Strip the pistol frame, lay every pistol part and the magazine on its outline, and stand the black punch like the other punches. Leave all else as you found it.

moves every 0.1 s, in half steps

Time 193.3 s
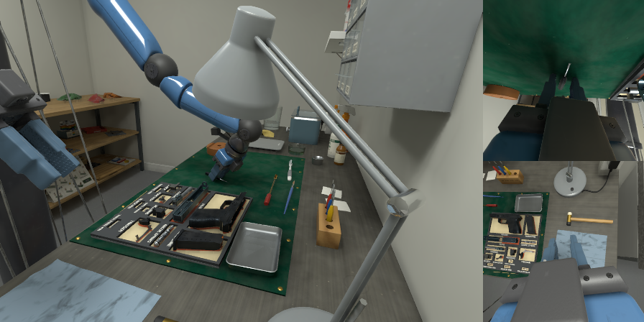C520 R444535325564577499498500400028e353528372 L479591458456582537435500424030e437506458

hold
L498498499500500500470
hold
hold
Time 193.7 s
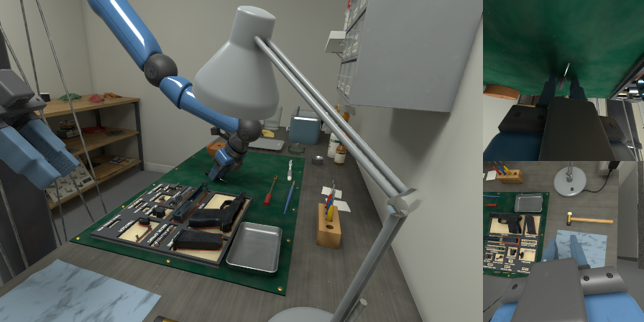C520 R444535325564577499498500400028e353528372 L479591458456582537435500424030e437507458

hold
hold
hold
hold
hold
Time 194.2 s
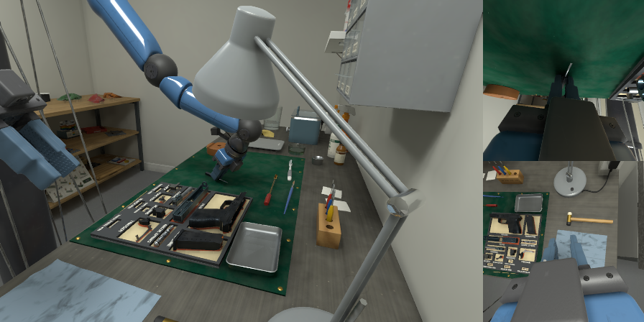C520 R444535325564577499498500400028e353528372 L479591458456582537435500424011e437507458

L502482501
L502464501499500497500
L505458494495498488500
L511456483487494478500
